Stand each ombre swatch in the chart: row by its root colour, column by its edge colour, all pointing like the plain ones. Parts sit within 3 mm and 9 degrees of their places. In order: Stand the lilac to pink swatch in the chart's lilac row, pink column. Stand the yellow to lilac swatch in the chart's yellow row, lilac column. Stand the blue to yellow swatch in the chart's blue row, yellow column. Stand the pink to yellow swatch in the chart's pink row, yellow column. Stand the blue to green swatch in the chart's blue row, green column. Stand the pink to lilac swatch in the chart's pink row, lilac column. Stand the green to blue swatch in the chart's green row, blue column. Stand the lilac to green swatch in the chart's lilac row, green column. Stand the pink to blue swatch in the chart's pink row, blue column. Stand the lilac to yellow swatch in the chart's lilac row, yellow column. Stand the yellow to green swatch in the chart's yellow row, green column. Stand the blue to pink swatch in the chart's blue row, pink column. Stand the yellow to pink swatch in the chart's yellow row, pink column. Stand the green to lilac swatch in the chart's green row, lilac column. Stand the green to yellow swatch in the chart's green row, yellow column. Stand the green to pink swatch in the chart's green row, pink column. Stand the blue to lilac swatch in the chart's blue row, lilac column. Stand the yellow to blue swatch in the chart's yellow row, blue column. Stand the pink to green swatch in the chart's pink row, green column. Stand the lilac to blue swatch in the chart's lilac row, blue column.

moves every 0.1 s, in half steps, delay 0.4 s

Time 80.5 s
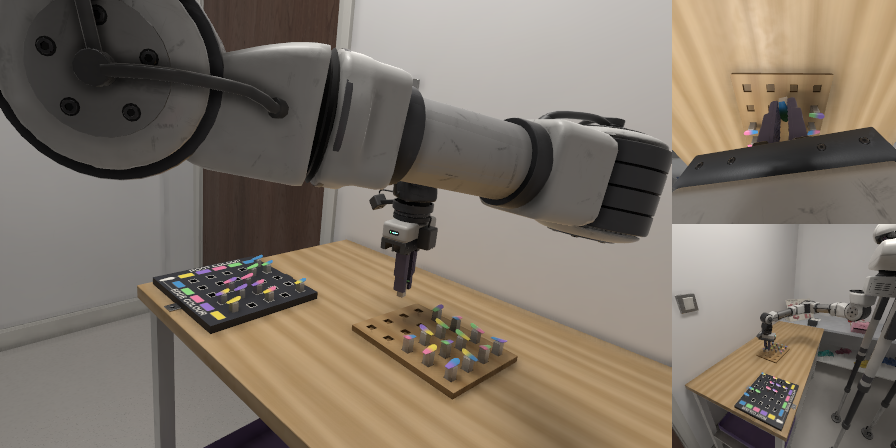C516 R533578429500600500558500582011e555512341

R385498560500444500500
R385500560500444500500
R385500560500442500500
R385500558500444500500
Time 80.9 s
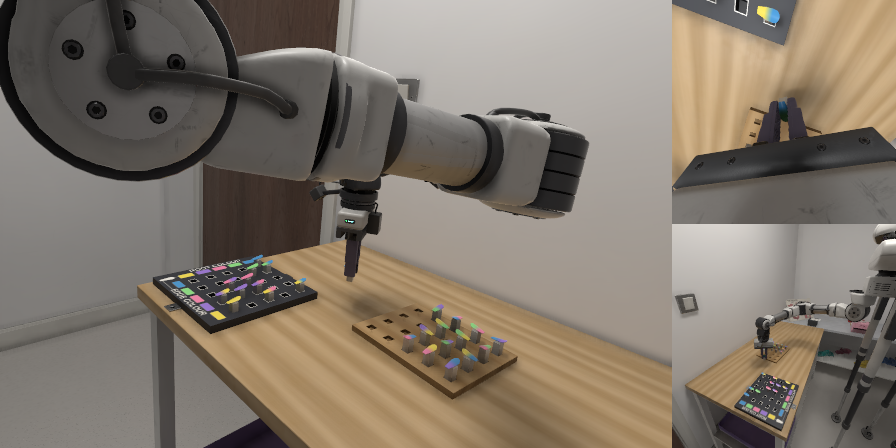C516 R510578440500600500522500598011e548512358

R385498560502444502500
R387498558502444502500
R399502552502446500500e413506559
R416508543500452500500
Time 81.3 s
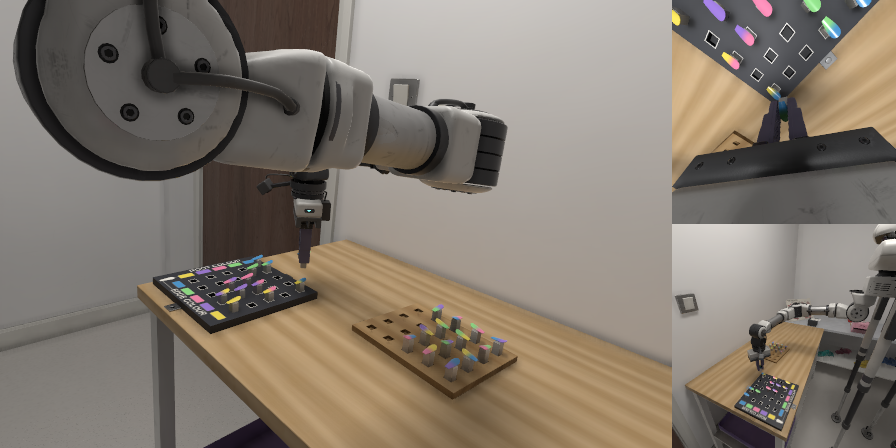C516 R486578452500600499482501598011e534511376

R443518530500464500500
R468528517502478500500
R489534507502490500500
R496532500
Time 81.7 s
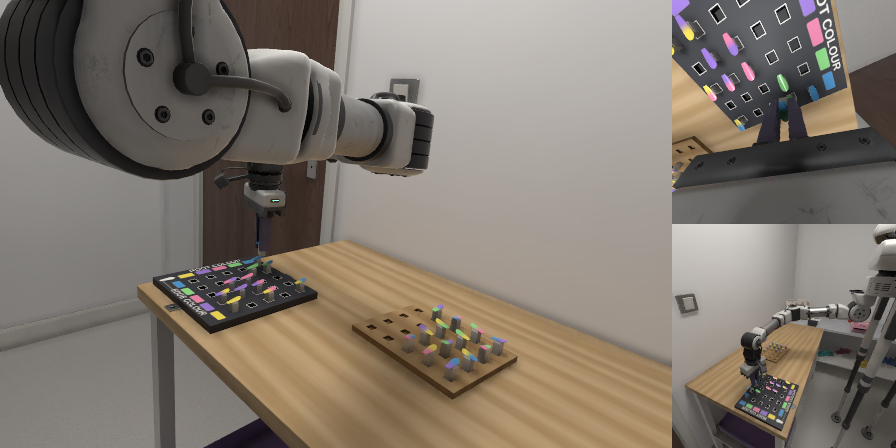C516 R464578463500600500445500584011e517511390

R500520500
R500508500500500500500
hold
hold
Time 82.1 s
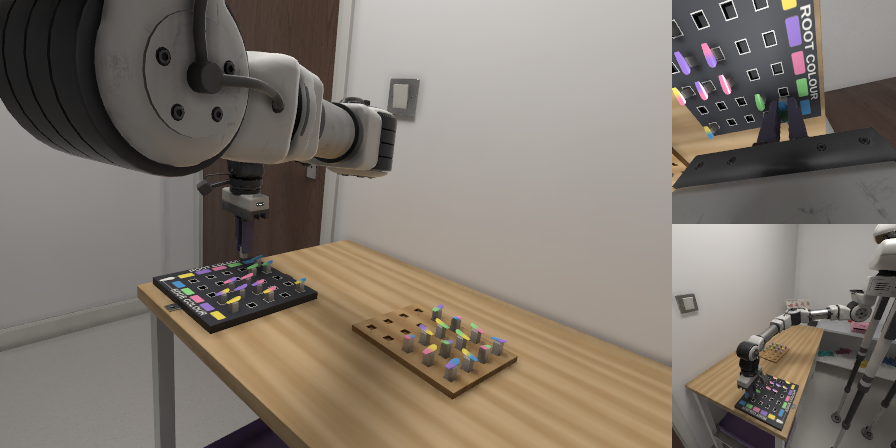C516 R456583468500600500431500572011e508513395

hold
R502510498
R500520498
R500524498
R500520500
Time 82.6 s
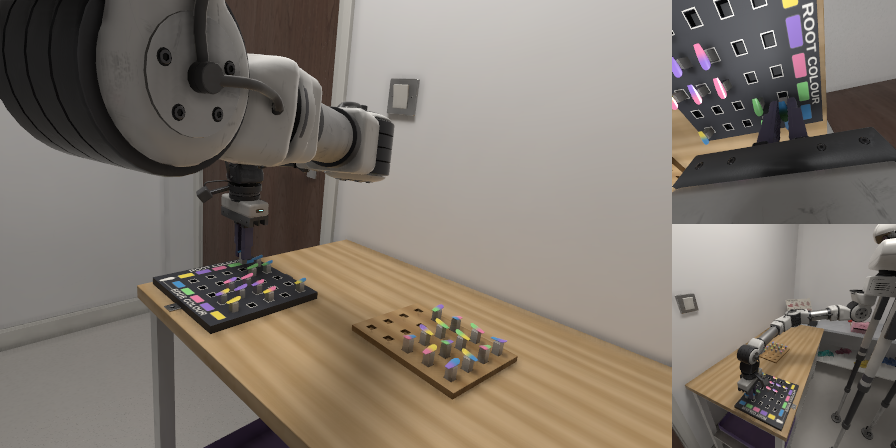C516 R456585468500600500431500572011e508514395

R500518500
R500516500
R500510500
hold
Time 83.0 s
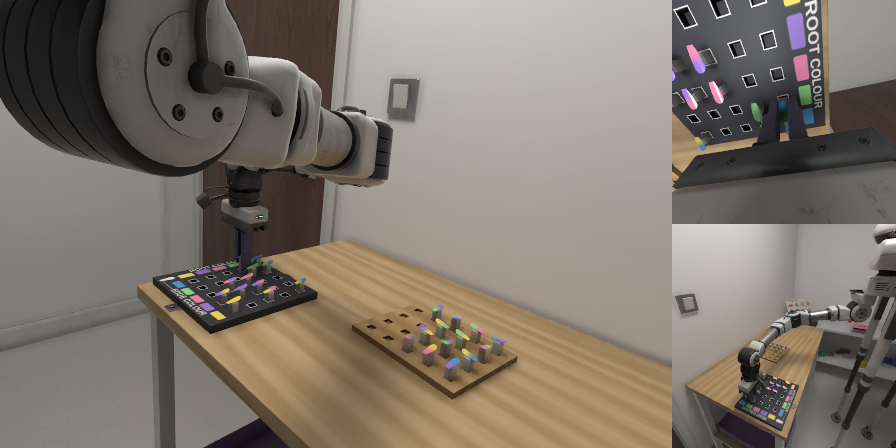C516 R456589467500600500431500572011e508516394

hold
R500502500500500500510
hold
hold
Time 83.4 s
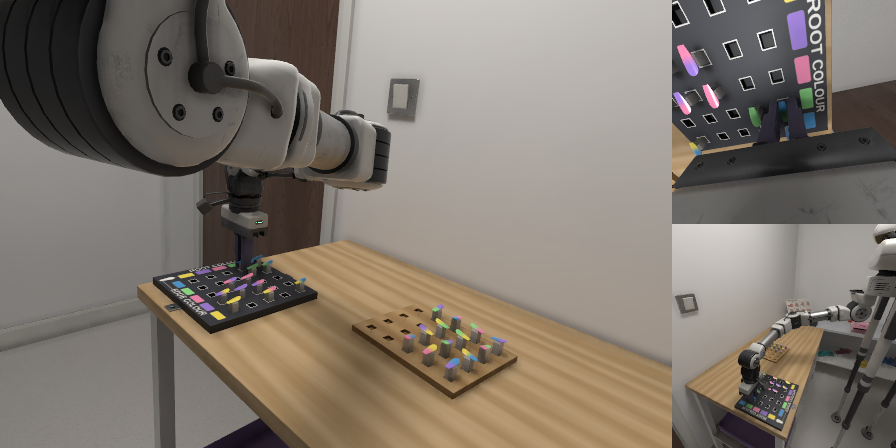C516 R456591467500600500431500572011e507517394

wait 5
R500480500
R502460498
R514450495
R529458489
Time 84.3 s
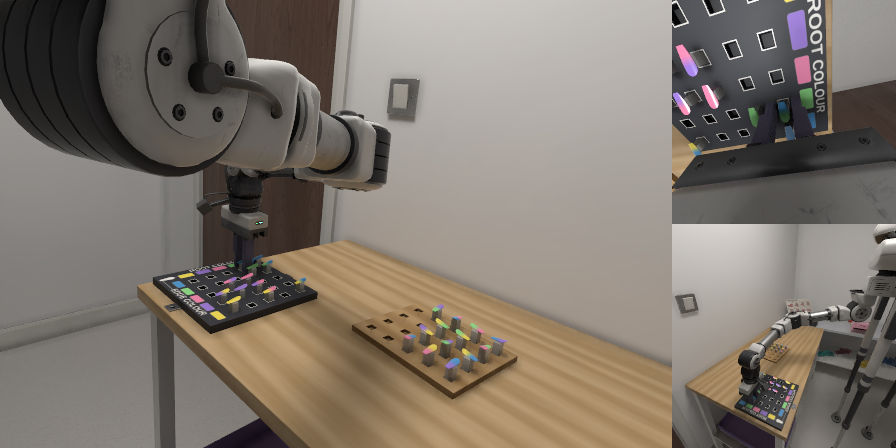C516 R456592467500600500431500572021e507517394

R558470478500502500500
R585480467
R608490457500504500500
R616496454498504500500
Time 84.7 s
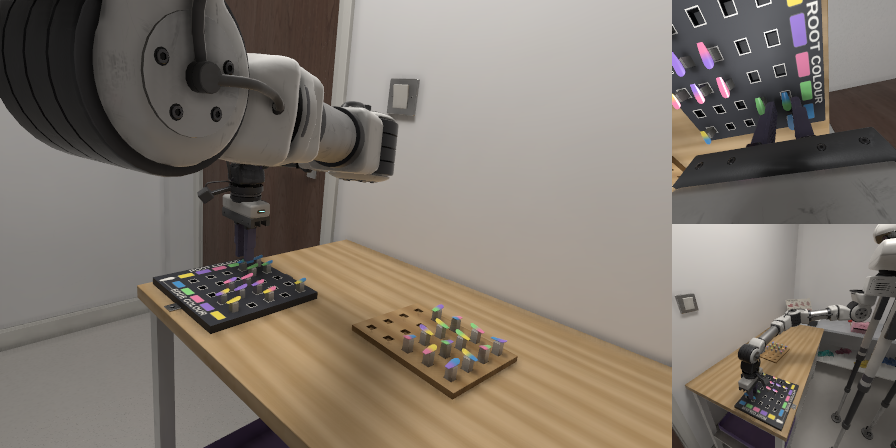C516 R457584467500600500431500572021e509514394

R620502452e580504432
R618502452498502500500
R618502452500504500500
R620500454
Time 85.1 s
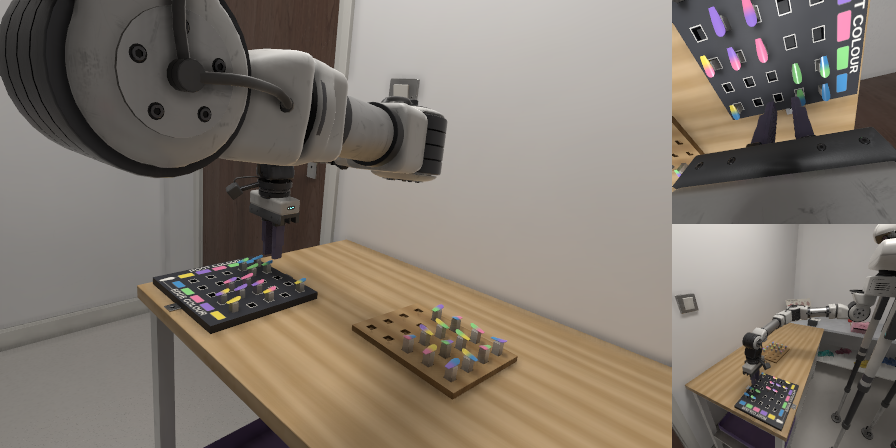C516 R475581460500600501432499574021e523511386

R620500454498504500500
R618500454
R618500454
R620500452500502498500e539502426
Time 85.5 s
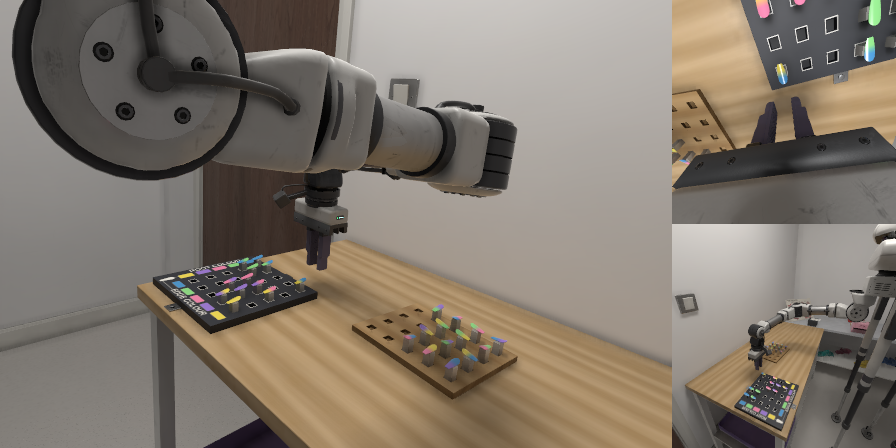C516 R499581450500600501434499575021e538512372

R620500452500504498500e533502430
R618500454500504500500
R610500459500504500500
R599502462
